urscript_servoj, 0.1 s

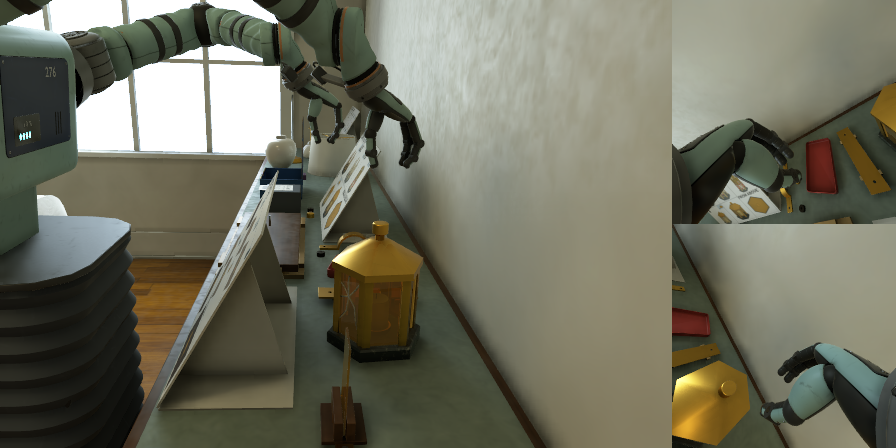R joints 127 27 -129 72 128 -35 50, 614 2 336, 0 1 -100, 94 34 0, 40, tips 13 13 104, 18 65 105, 3 65 105. L joints 102 75 -90 114 93 -88 112, 519 250 336, 0 0 -100, -94 -34 0, 16, tips 12 -26 105, 18 -53 105, 4 -54 105. Torso joints 288. Base. Camera 486 -775 469, 6 95 -29, 100 -5 3
servoj([2.2246, 0.4707, -2.2437, 1.2619, 2.2425, -0.6066, 0.8697]) # right
rq_move(130) # right
set_thumb([0.013, 0.013, 0.104]) # right
set_index([0.018, 0.065, 0.105]) # right
set_middle([0.003, 0.065, 0.105]) # right
servoj([1.7762, 1.3079, -1.5713, 1.9909, 1.6299, -1.5377, 1.9544]) # left
rq_move(206) # left
set_thumb([0.012, -0.026, 0.105]) # left
set_index([0.018, -0.053, 0.105]) # left
set_middle([0.004, -0.054, 0.105]) # left
set_torso([0.288])
set_base([0.000, 0.000, 0.0000])

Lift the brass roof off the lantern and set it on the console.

servoj([2.2906, 0.5094, -2.2225, 1.2861, 2.2726, -0.6610, 0.8692]) # right
set_index([0.018, 0.066, 0.105]) # right
servoj([1.8451, 1.3399, -1.5449, 2.0015, 1.7118, -1.5957, 1.9433]) # left
set_thumb([0.012, -0.025, 0.105]) # left
set_index([0.018, -0.054, 0.105]) # left
set_torso([0.264])
set_base([0.000, 0.000, -0.0002])
